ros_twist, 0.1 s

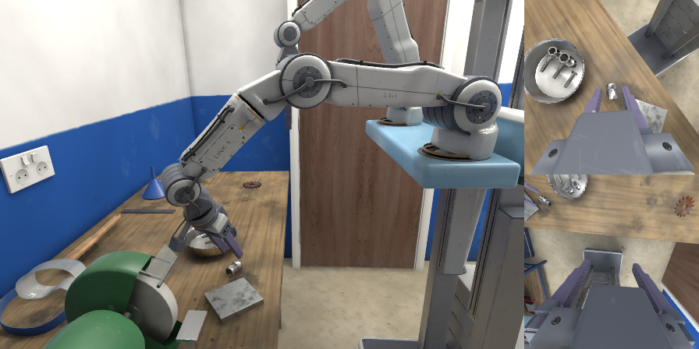R 628 -89 1220, 0 0 -100, 0 -100 0, 80. L 765 216 968, -24 -44 -87, -88 47 0, 37. Camera 603 857 1379, 11 -94 -32, -99 -10 -5

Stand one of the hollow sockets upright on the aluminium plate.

right_twist: {linear: {x: 0.000, y: 0.000, z: 0.000}, angular: {x: 0.00, y: 0.00, z: 0.00}}
right_gripper: {position: 0.080}
left_twist: {linear: {x: 0.001, y: -0.001, z: -0.046}, angular: {x: 0.00, y: 0.00, z: 0.04}}
left_gripper: {position: 0.037}
